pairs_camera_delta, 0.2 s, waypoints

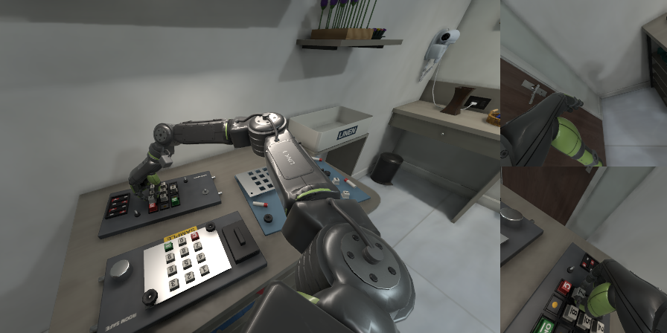R -326 98 602, 0 82 58, -92 22 -31, 5, tips 15 34 124, 16 62 125, 7 45 63, -10 43 56, -22 42 51. L -555 340 -50, 0 82 58, 81 33 -48, 96, tips 15 12 123, 21 -106 124, 4 -106 125, -13 -107 122, -28 -104 102. Base. Head -54 35. Camera 476, 0 -82 -58

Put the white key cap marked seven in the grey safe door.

R: position x=+1 y=+6 z=+4 grip=-4 thumb thumb_x=+0 thumb_y=+11 thumb_z=-4 index index_x=+1 index_y=-11 index_z=-3 middle middle_x=+0 middle_y=+0 middle_z=+0 ring ring_x=+0 ring_y=+0 ring_z=-1 little little_x=+1 little_y=+0 little_z=+0 | L: position x=+1 y=-1 z=+0 rotation rx=+0.0 ry=+0.0 rz=+0.1 | base forward=+0 left=+1 turn_left=+0.0
